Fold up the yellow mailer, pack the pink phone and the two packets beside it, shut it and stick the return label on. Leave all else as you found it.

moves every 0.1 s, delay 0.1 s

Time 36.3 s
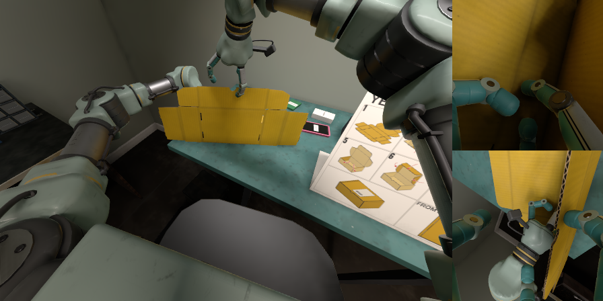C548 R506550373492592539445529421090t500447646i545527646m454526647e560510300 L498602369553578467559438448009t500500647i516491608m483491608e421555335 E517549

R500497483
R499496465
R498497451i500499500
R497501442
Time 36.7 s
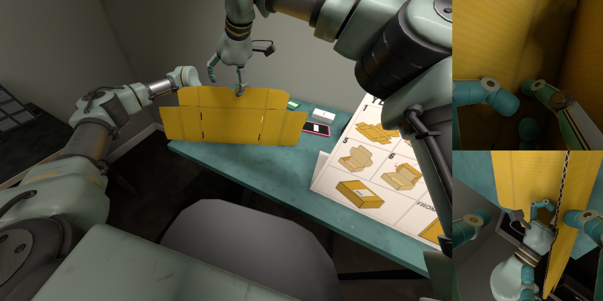C548 R506550371492591540445530422090t500447646i545526646m454526647e561509300 L498602369553578467559438448009t500500647i516491608m483491608e421555335 E517549

R497506438
R497512436
R497519437
R497526439
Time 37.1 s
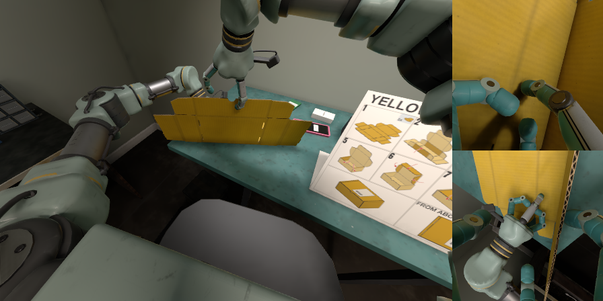C548 R505551353493591540445530422090t500447646i546526646m454526647e571506297 L498602369553578467559438448009t500500647i516491608m483491608e421555335 E517549

R497530442
R497533447
R497528449i500501500
R497519450 Lt500501500
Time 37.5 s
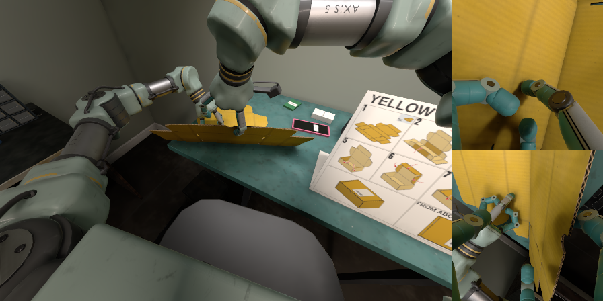C548 R503560335492591540445530422090t500447646i546526646m454526647e576507297 L498602369553578467559438448009t500500647i516491608m483491608e421555335 E517549

R498505448
R498491448
R498486456
R499488471 Lt500500501
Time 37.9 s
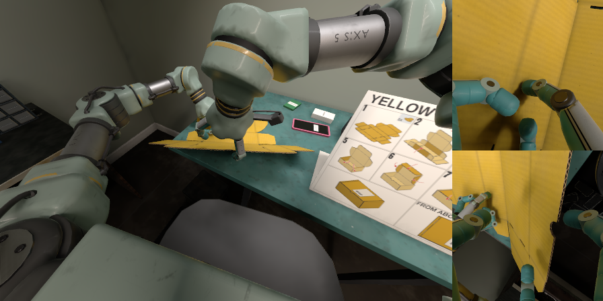C548 R502564319492591540445530422090t500447646i545527646m454526647e577506296 L498602369553578467559438448010t500501646i516491608m483491608e421555335 E517549

hold
Lt500500501
hold
hold
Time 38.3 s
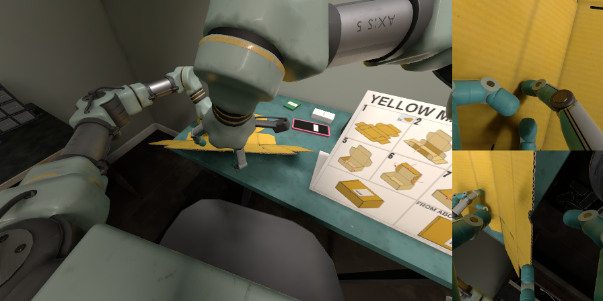C548 R502561312492591540445530422090t500447646i545527646m454526647e576504295 L498602369553578467559438448010t500501646i516491608m483491608e421555335 E517549

hold
Rt500501500 Lt500499501
Rt500513504i496498503m504498503
Rt500536505i486494507m513492507
Rt500557499i474489509m524485509
Rt500568484i473489506m525485506
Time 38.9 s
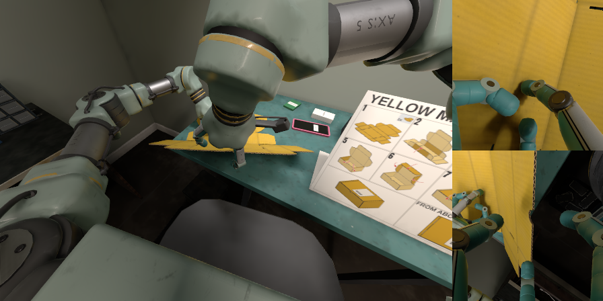C548 R502561312492591540445530422066t500469652i539524651m460523652e576504295 L498602369553578467559438448009t500500647i516491608m483491608e421555335 E517549

Rt500551481
Rt500528485i490495500m510494500
Rt500509494i494497499m506496499
Rt500500499i494495496m506496496
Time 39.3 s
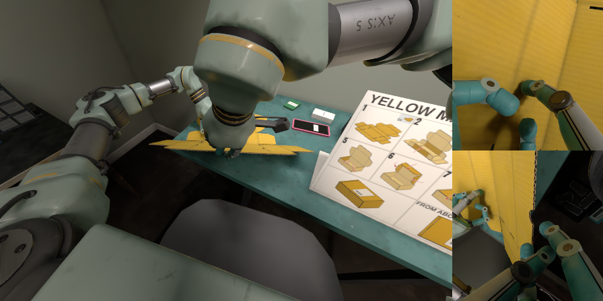C548 R502561312492591540445530422033t500529634i517515656m480511656e576504295 L498602369553578467559438448009t500500647i516491608m483491608e421555335 E517549

Rt500488507i493493485m508496485
Rt500476513i498495467m505498467
Rt500477511i504499462m496503459
Rt500481507i507503471m492505468
